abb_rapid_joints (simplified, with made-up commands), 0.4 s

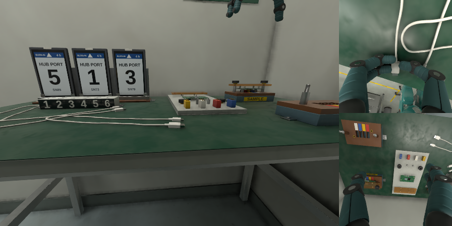R joints 159 85 -103 85 -63 108 122, 505 -339 273, 0 0 -100, 0 100 0, 126, tips 0 -75 146, 12 74 147, -12 74 147. L joints 127 98 -105 116 -80 73 -36, 453 353 -3, -1 0 -100, 23 -97 0, 8, tips 0 15 128, 12 -7 129, -12 -14 129. Torso joints 333. Base. Camera 179 -22 103, 94 -23 -26, -24 -97 0
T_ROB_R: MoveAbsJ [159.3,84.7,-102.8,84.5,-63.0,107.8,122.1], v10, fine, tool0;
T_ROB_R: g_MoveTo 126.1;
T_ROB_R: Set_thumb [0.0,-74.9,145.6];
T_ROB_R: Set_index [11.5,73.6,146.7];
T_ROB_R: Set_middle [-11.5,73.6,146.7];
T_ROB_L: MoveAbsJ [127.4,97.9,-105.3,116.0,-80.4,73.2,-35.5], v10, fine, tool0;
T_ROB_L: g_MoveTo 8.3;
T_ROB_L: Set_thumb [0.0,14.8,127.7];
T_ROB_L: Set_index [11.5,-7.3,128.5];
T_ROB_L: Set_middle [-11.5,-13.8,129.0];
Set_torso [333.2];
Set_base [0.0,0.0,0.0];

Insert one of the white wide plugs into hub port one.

T_ROB_L: MoveAbsJ [128.4,98.5,-103.9,116.0,-79.1,75.7,-35.8], v40, fine, tool0;
T_ROB_L: g_MoveTo 0.0;
T_ROB_L: Set_thumb [0.0,-8.7,112.5];
T_ROB_L: Set_index [11.5,10.7,117.8];
T_ROB_L: Set_middle [-11.5,7.2,118.0];
